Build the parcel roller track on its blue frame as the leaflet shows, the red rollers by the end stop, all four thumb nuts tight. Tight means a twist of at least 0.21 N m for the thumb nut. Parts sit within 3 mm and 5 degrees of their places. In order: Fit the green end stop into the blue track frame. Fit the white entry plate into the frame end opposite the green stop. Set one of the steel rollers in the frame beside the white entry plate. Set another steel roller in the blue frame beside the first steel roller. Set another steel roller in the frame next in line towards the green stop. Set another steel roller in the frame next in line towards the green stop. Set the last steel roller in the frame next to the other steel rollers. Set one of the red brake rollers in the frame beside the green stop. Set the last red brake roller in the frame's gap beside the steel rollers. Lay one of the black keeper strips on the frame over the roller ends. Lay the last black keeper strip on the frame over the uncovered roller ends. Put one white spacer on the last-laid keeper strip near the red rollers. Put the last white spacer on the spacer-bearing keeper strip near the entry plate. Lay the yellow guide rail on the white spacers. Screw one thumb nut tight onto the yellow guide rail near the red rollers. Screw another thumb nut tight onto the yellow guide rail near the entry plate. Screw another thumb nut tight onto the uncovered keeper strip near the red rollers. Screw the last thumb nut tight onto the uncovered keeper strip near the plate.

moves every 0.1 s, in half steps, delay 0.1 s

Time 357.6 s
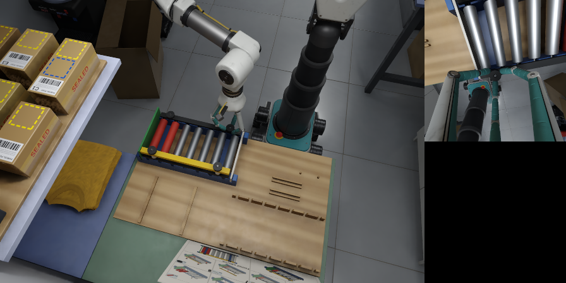C561 R509725394500600500451500587026t500480699i517509700m483510699e453633464

R503498501501644502500t500514495i478491492m519487492
R503496501500648500500
R503496501500650500500i479493492
R503496501500650500500
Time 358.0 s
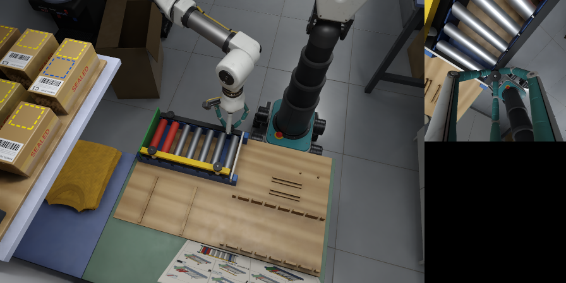C561 R509726394500600500526500596022t500482698i516507699m485510699e454634464

R503496501500650500500m518486492
R503496501500650500500
R503496501500650500500e501506508
R503496501500650500500
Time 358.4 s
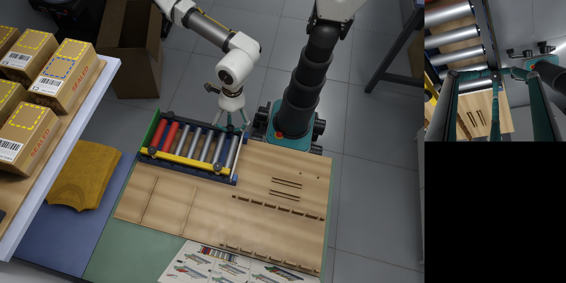C561 R509726394501600500591500542022t500483698i515507699m484510699e454637465

R502496499500650500500i479493492
R502496499500652500500
R502498499500652500500i478494492
R502496499501650502500
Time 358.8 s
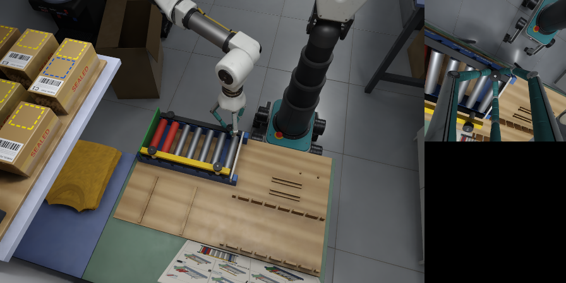C561 R509726394501600500591499459022t500483698i515508699m484510699e455639466

R502496499501650502500e499508509
R500496500500650500500
R500498500500650500500
R500498500500650500500
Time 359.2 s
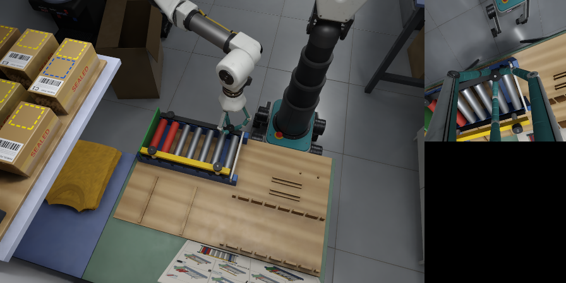C561 R509726394500600500527500404022t500482698i515508699m484510699e455641467

R500498500500650500500
R500496500500650500500
R499496503500652500500i478495492e504510509
R499498503501652502500
